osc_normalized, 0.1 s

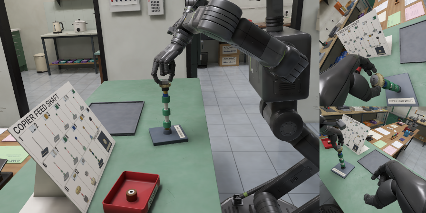R 376 -194 337, -17 39 -91, 92 40 0, 26, tips 15 18 124, 15 75 125, 6 44 74, -10 40 66, -21 39 59. L 451 127 243, 1 -1 -100, -83 -56 0, 35, tips 15 -22 124, 24 -72 125, 6 -72 125, -10 -40 66, -21 -39 59. Base. Camera 364 1199 540, 10 -93 -35, -99 -8 -6

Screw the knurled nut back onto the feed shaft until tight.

[0.003, 0.000, -0.001, 0.000, 0.000, 0.000, 0.45, 0.000, 0.000, 0.000, 0.000, 0.000, 0.000, 0.000, 0.000, 0.000, 0.000, 0.000, 0.000, 0.000, 0.000, 0.000, 0.005, -0.002, 0.000, 0.004, 0.000, 0.286, 0.27, 0.000, 0.000, 0.000, 0.000, 0.000, 0.000, 0.000, 0.000, 0.000, 0.000, 0.000, 0.000, 0.000, 0.000, 0.000, 0.000, 0.000, 0.000]
